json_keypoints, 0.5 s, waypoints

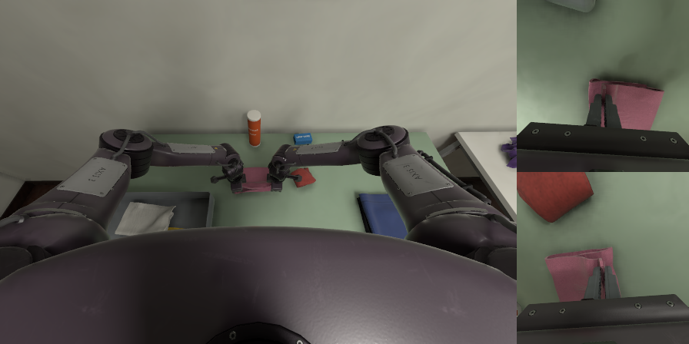R 465 -83 51, 13 -1 -99, -99 8 -13, 6. L 456 101 51, 7 1 -100, 99 15 7, 5. Base. Head 0 62. Camera 121 0 841, 47 0 -89, 0 -100 0
{"right": {"points": [449.8, -81.8, 170.3, 478.2, -84.1, 53.0, 452.7, -82.1, 49.7]}, "left": {"points": [447.2, 100.1, 170.9, 467.8, 103.2, 52.1, 443.7, 99.5, 50.3]}, "base": [0.0, 0.0, 0.000], "head": [0.001, 1.082]}

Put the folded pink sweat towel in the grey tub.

{"right": {"points": [482.0, -94.6, 199.7, 498.4, -89.8, 80.4, 474.3, -91.8, 79.4]}, "left": {"points": [458.4, 105.5, 198.5, 472.4, 104.0, 78.9, 452.6, 101.0, 78.3]}, "base": [0.1, -0.1, 0.000]}
